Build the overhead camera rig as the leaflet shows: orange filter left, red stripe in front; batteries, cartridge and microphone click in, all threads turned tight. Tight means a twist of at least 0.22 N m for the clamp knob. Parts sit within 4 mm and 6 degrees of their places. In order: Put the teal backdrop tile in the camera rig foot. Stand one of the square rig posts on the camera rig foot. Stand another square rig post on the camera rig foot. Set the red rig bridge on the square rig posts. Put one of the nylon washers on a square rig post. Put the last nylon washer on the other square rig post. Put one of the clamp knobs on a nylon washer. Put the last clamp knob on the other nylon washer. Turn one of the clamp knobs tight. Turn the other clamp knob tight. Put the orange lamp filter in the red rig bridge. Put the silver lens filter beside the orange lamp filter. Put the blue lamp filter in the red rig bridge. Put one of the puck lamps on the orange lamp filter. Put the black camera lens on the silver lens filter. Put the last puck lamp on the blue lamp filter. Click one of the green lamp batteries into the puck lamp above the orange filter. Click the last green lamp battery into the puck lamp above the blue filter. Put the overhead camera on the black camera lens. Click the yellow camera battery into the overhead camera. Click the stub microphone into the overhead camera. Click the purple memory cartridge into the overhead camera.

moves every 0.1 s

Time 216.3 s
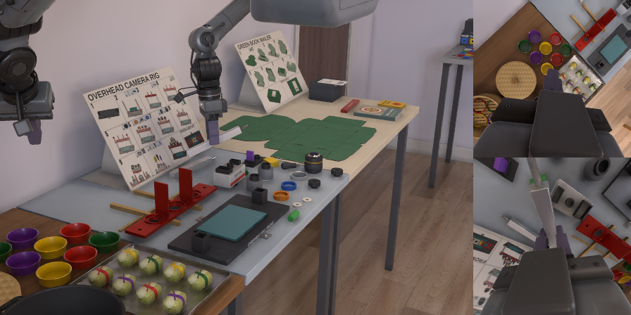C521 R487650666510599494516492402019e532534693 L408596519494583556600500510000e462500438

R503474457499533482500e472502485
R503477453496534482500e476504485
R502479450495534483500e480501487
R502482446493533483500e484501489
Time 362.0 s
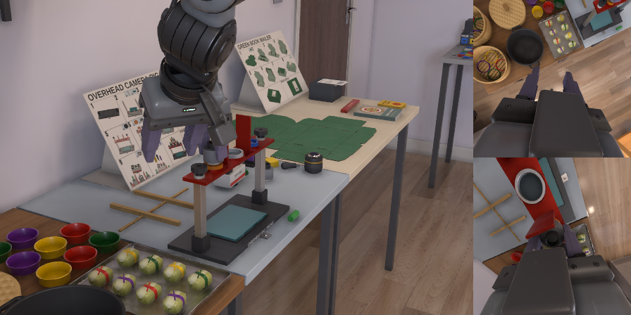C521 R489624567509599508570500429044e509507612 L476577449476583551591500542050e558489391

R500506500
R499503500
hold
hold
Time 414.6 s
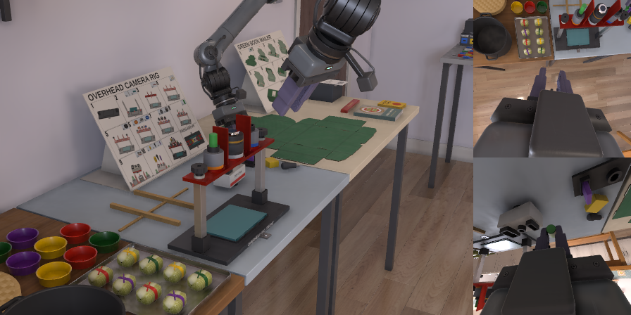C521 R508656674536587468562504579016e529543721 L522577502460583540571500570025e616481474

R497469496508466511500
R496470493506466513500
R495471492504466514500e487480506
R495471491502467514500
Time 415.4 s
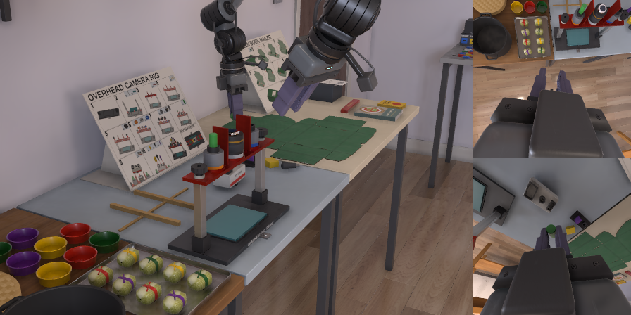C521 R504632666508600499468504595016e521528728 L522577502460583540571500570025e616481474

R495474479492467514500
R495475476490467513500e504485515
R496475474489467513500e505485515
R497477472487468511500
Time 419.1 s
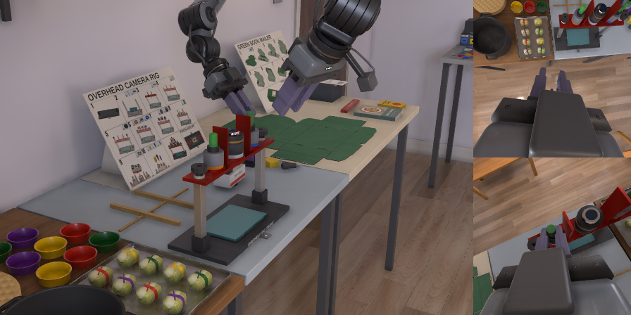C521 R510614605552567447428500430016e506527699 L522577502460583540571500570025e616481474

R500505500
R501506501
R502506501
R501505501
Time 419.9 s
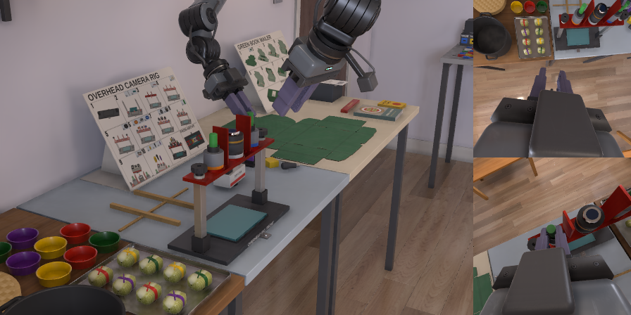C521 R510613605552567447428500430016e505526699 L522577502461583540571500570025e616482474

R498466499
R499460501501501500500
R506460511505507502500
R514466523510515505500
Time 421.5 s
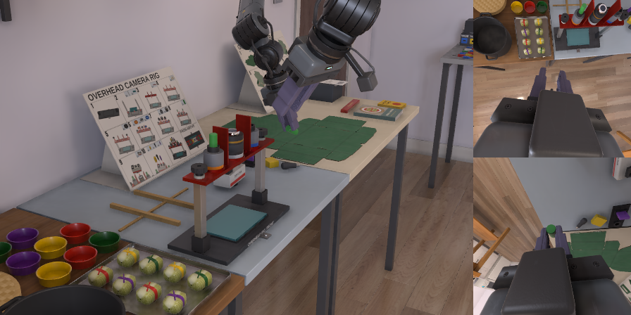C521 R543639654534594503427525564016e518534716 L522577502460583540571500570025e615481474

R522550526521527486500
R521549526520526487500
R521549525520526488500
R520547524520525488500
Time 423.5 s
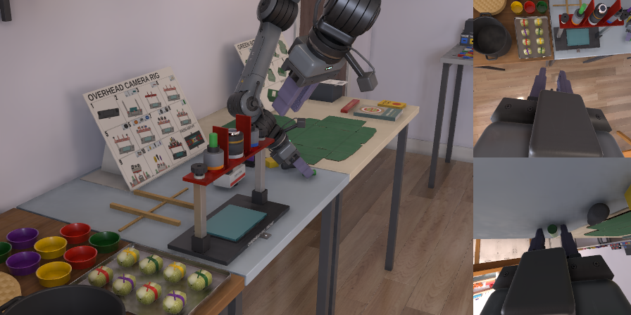C521 R557676670566574511483500599034e532559688 L522577502460583540571500570025e616481474

R500498500
R500491500
R499484500e491490520
R499482501e491489521
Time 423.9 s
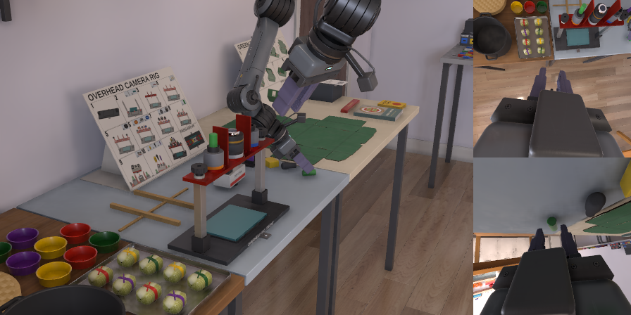C521 R557671670566574512483500599034e530557693 L522577502460583540571500570025e616481474

R501481500e493490520
R501479500e494490520
R500480501500500500500e495490518
R499488501
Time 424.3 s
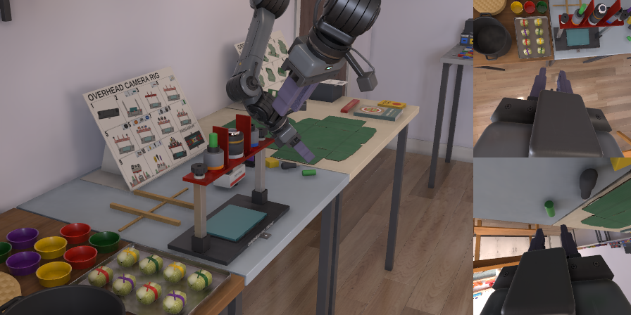C521 R557663670566574511483500599034e528553702 L522577502460583540571500570025e616481474

R500496500
hold
hold
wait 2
B499503498
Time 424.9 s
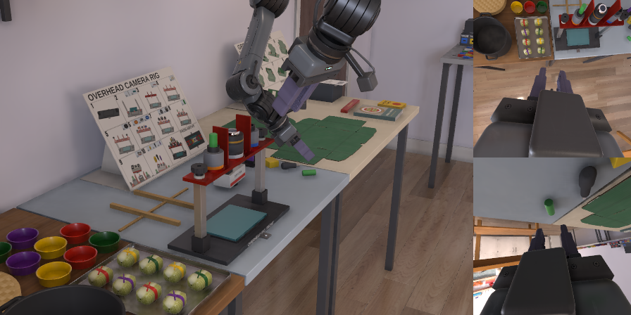C521 R557662670566574511483500599034e528552703 L522577502460583540571500570025e616481474

B496511491
B491523482
B487534473
B483544465
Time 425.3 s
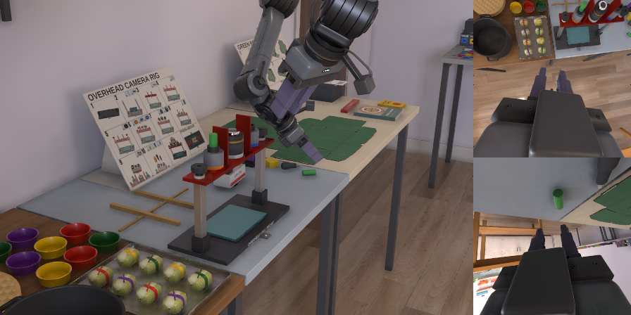C521 R565662664567574508488500599034e537552698 L521577497463583542574500567025e613481465

B481551460
B480556456
B479558453
B478558453
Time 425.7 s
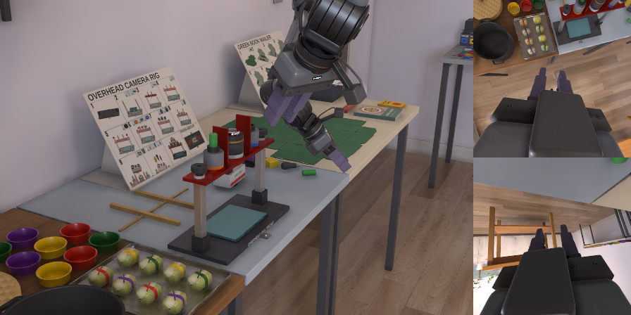C521 R583662645567574499501500600034e560552683 L517577486469583546583500556025e604481442

B479555456
B482550460
B484543465
B487534473
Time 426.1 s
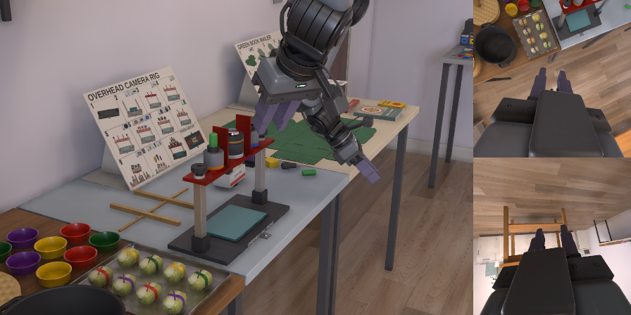C521 R598662625566574491514500599034e580552666 L512577476475583550589500545025e593481421

B491523481
B496511491
hold
hold
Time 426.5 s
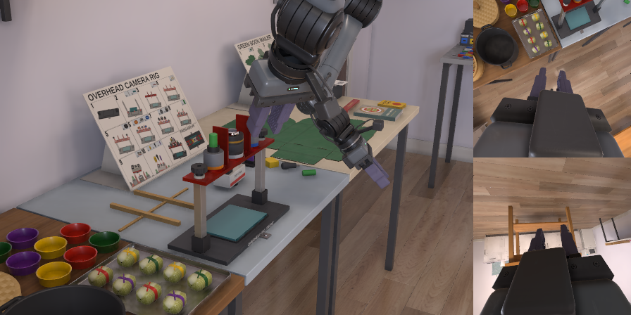C521 R601662619566574488517500598034e585552660 L511577473476583551591500542025e589481416

hold
hold
R500499501500499500508
R499496508498493502500
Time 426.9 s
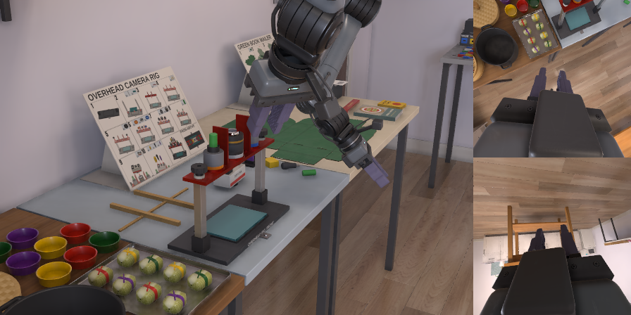C521 R601662620566574489515500599034e584552661 L511577473476583551591500542025e590481416

R498493517495485505500
R497489526493476508500
R494487530492470510500
R491488530491467510500
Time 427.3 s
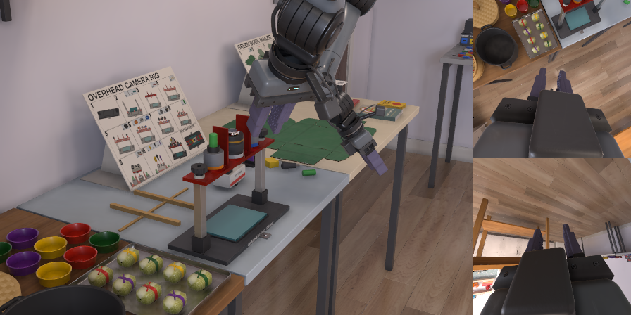C521 R600658630558581503482510598042e584546669 L511577473476583551591500542025e590481416

R489489528491465510500
R488491526491465510500e496479518
R486492524492466509500
R484493522492465508500
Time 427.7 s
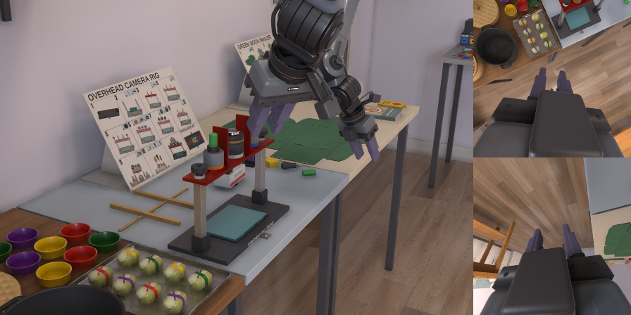C521 R594653643537591519428515568042e583537677 L511577473476583551591500542025e590481416

R484495521491465507500
R484496520491465507500
R483497519492465506500
R482498517492464505500e513484518
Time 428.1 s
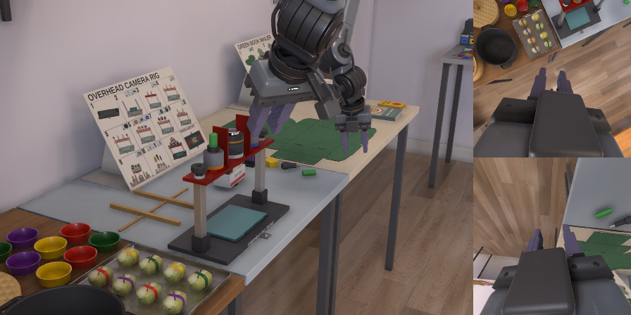C521 R586651652516596521403512519042e586528685 L511577473476583551591500542025e590481416

R481499516492464504500e519486519
R482501516493464504500e520488517
R481502515494463504500e521491515
R481504514496463504500e519493512
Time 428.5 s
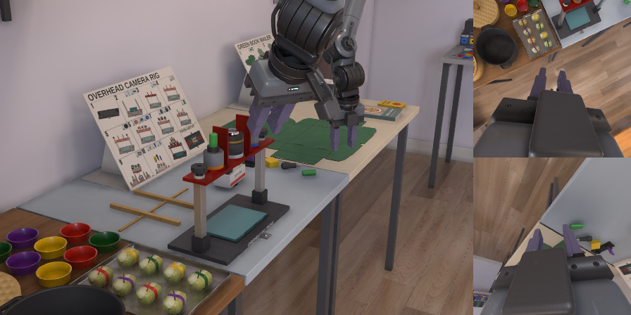C521 R578652659500599516407506464042e594523692 L511577473476583551591500542025e590481416

R481505514498463504500e516495509
R481507513499463505500e515497507
R481509512500463507500e513500505
R482511511502464510500e514504503
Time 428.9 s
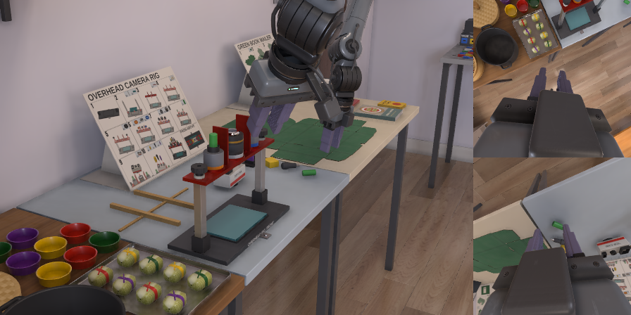C521 R570655665483598511440499420042e601522695 L511577473476583551591500542025e590481416

R482513510504465512500e515508501
R483515509504466515500e516513498
R484516507504467519500e515518495
R485517506504470522500e514526490
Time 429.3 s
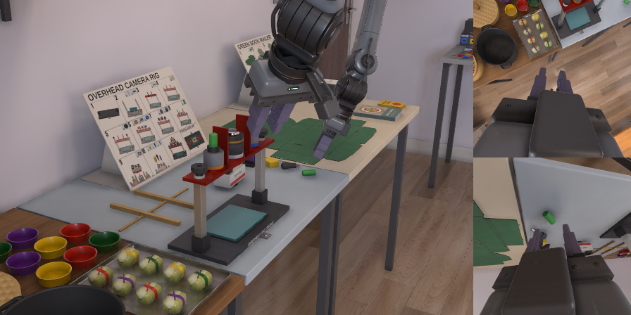C521 R562662669456590503488497401042e607528694 L511577473476583551591500542025e590481416

R487517504502474523500e512532484
R490513502501479520500e508531482
R493509500501484516500
R497505499500492509500
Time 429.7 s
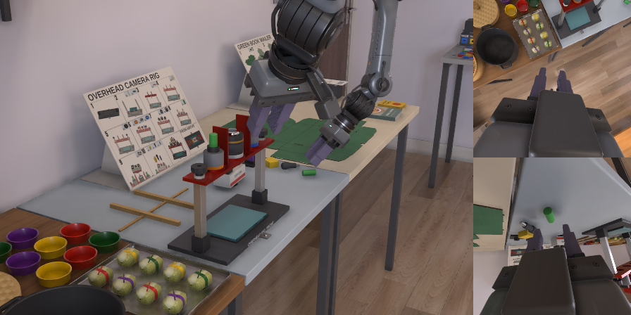C521 R558667670435575489517500401042e610540687 L511577473476583551591500542025e590481416

hold
hold
R500501500500500500500
R500501499
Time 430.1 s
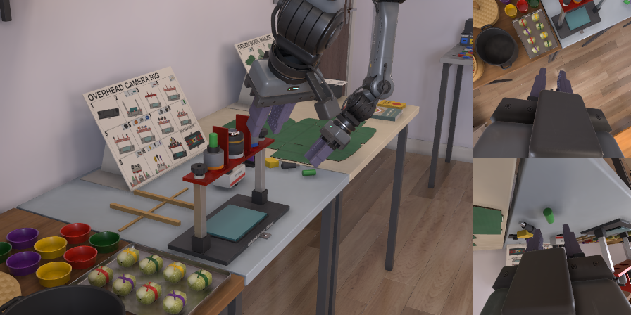C521 R558667670434574489517500401042e611541686 L511577473476583551591500542025e590481416

R500502499
R500509501
R501517501500499500500
R501519500
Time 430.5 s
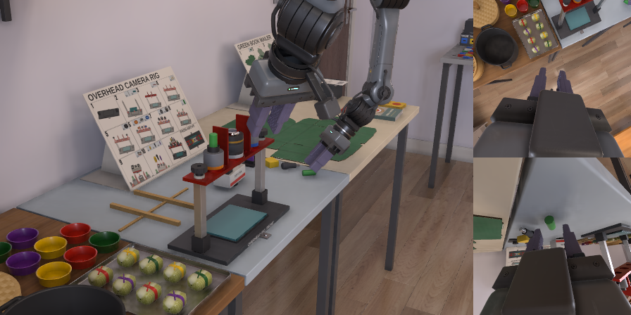C521 R558672670434574488518500402042e611545683 L511577473476583551591500542025e590481416

R501517500
R500510501
hold
hold
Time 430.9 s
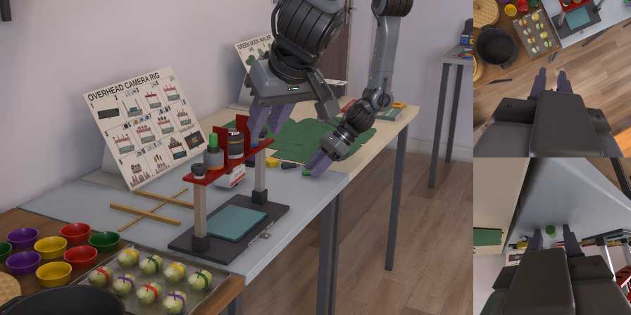C521 R558676671434574488518500402042e611550679 L511577473476583551591500542025e590481416

R500499500500500500466
R500500500
hold
hold
hold
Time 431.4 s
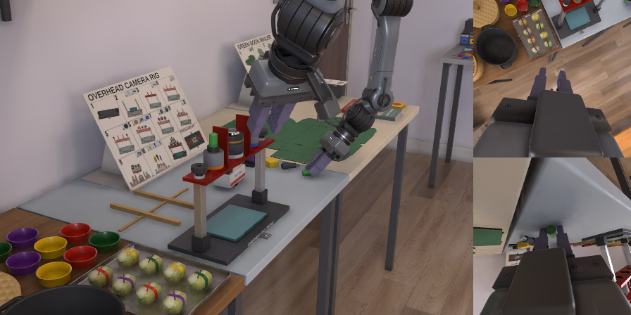C521 R558676671434574488518500402017e611550679 L511577473476583551591500542025e590481416

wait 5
R500500501
hold
hold
hold
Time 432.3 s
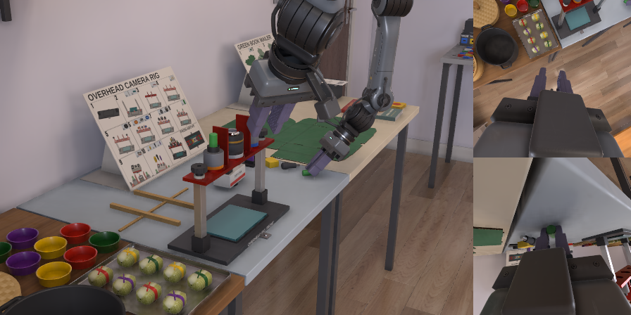C521 R558676671434574488518500402016e611550679 L511577473476583551591500542025e590481416

R499488499500501499500
R497474497499502497500
R492463494495506492500
R488455488492510486500
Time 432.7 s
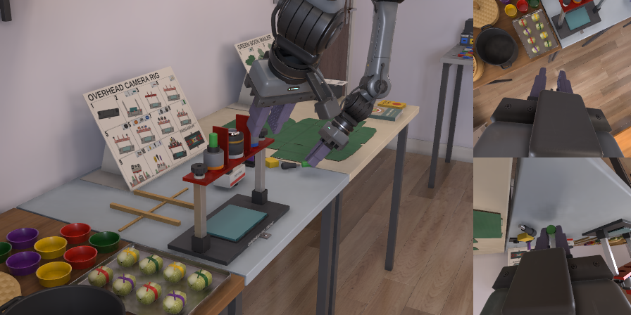C521 R557666670438578489513496401016e610538688 L511577473476583551591500542025e590481416

R485448483489513483500
R484444480487515481500e498449525
R483443478486516480500
R481443476486517480500
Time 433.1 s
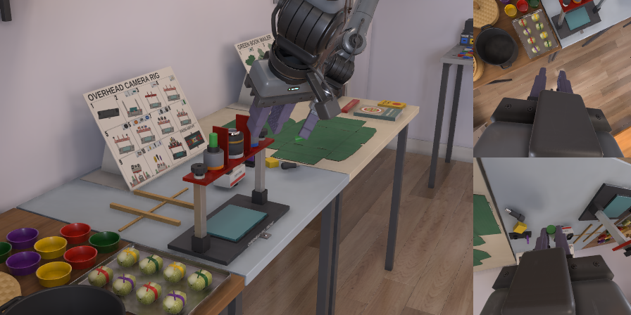C521 R550642661458589485487477403016e610516700 L511577473476583551591500542025e590481416

R481445475485519479500
R480446473484521478500
R478448469485522477500
R476452465486522475500
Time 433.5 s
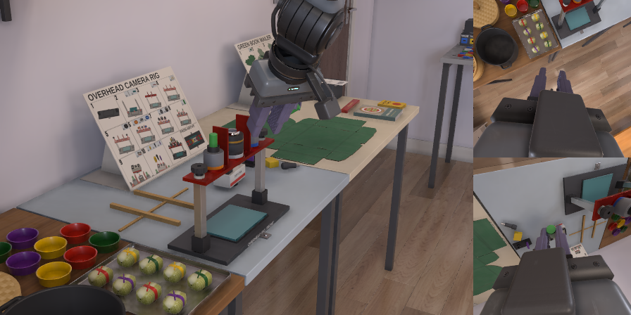C521 R541618649480594473450466420016e605507701 L511577474476583551591500542025e590481416

R474460460486520472500e450495483
R473469457487518469500
R471482452488515467500
R469493447487512467500
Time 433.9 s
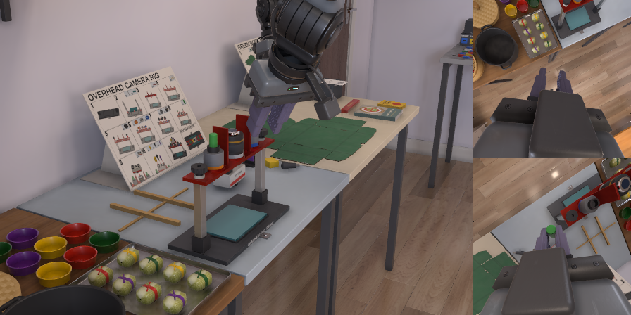C521 R529605631512588455419482444016e580508690 L511577474476583551591500542025e590481416

R466501444486513473500
R465507446486516480500
R470509458488517488500
R475506471491517495500
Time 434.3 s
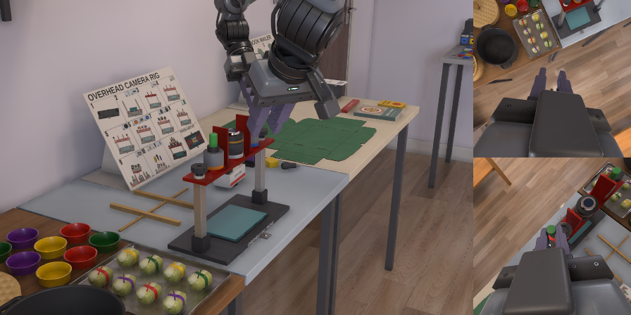C521 R514606609525570433406501465016e561518668 L511577473476583551591500542025e590481416

R485503486496511499500
R495501497499504501500
hold
hold
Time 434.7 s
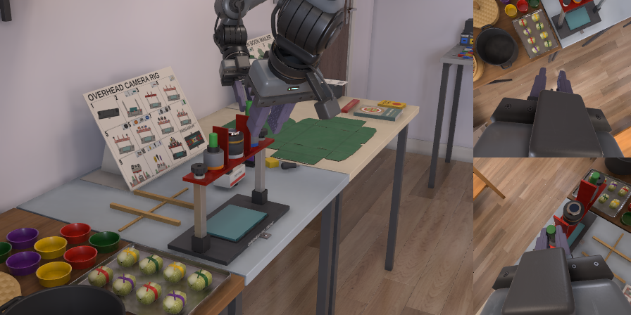C521 R510607605519567428403500475016e562521667 L511577473476583551591500542025e590481416

R500507501500500500500
R500514502
R501513501
R501509501
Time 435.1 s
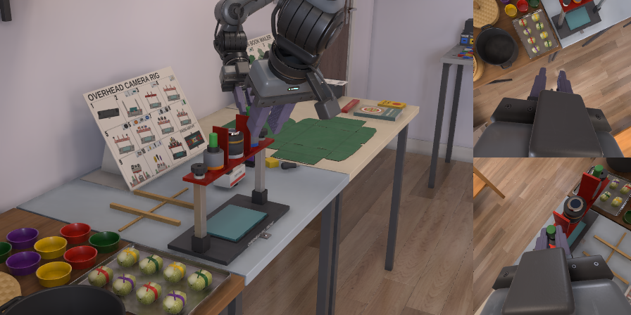C521 R510611605519567428403500475016e561523665 L511577473476583551591500542025e590481416

R500507501
R500506500
hold
hold
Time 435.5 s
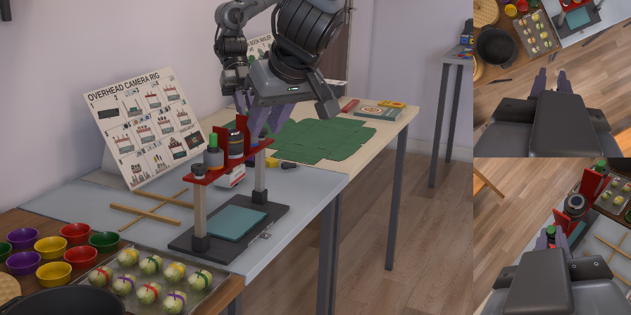C521 R510614605519567428403500475016e561524664 L511577473476583551591500542025e590481416

hold
R500504501
R501506501
R502508502
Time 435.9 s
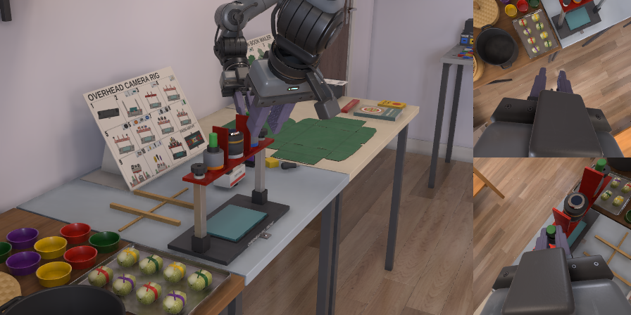C521 R510614605519566427403500475016e560524663 L511577473476583551591500542025e590481416

R502509502
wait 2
R503507501
hold
R502504500
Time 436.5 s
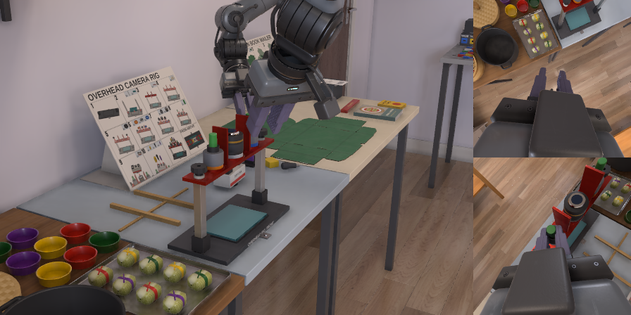C521 R510615605519566427403499475016e560525663 L511577473476583551591500542025e590481416

R501501499502500499518
R501500499
hold
hold
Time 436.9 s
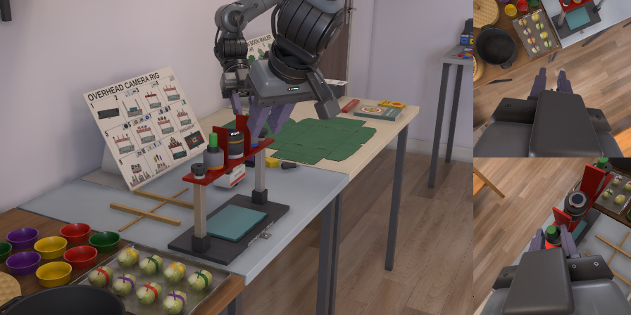C521 R511615605519567428403501475034e560525663 L511577473476583551591500542025e590481416

hold
hold
R499498500
R499491500
R500483500
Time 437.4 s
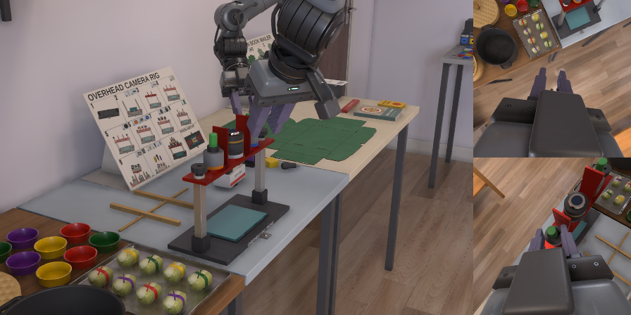C521 R510613605519567428403501475034e560524663 L511577473476583551591500542025e590481416

R500479501
R500479501
R500478500
R500475499
